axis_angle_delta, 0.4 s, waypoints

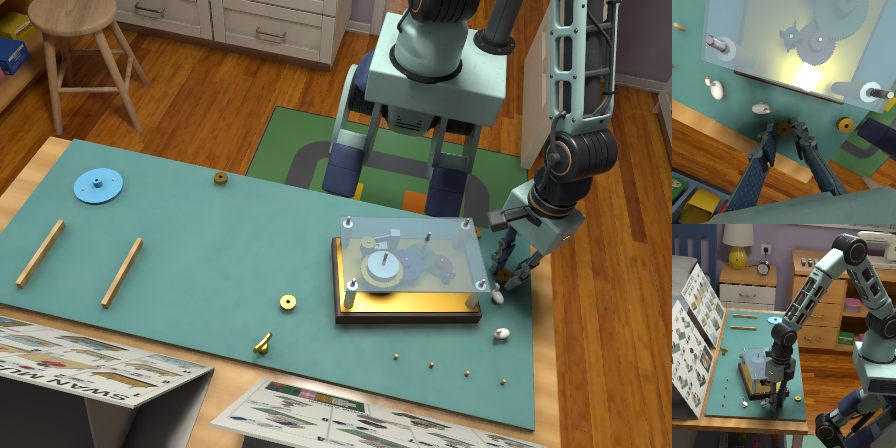R 422 212 36, 1 1 -100, -69 -72 -1, 24. Base. Camera 980 -31 772, -61 -7 -79, -22 97 9

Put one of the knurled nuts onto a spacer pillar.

position: -0.2 -0.8 11.1; rotation: 0.00 0.00 1.00 17.7; gripper: 0.0
base: 0.0 0.0 0.0
